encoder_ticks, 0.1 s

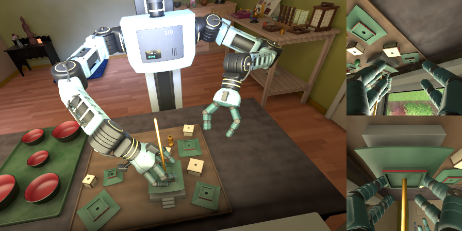R joints 83 26 -95 60 123 -60 -156, 599 -52 85, 3 62 -79, -100 5 0, 55, tips 18 -35 131, 19 36 131, -19 26 131, -19 -26 131. L joints 51 55 -52 120 63 -67 -73, 516 134 146, 48 -39 -79, 64 77 1, 60, tips 19 38 131, 19 -38 131, -19 -38 131, -19 38 131. Torso joints 592. Base. Camera 943 -47 567, -78 6 -62, 14 99 -8
2989,2347,969,2728,3451,1370,274,55,18,-35,131,19,36,131,-19,26,131,-19,-26,131,2630,2675,1457,3412,2761,1281,1214,60,19,38,131,19,-38,131,-19,-38,131,-19,38,131,592,0,0,2048

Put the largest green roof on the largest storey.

2990,2355,970,2739,3450,1374,276,64,18,-40,131,19,42,131,-19,34,131,-19,-34,131,2629,2676,1457,3413,2761,1280,1214,44,19,30,130,19,-26,129,-19,-26,129,-19,26,129,592,0,0,2048
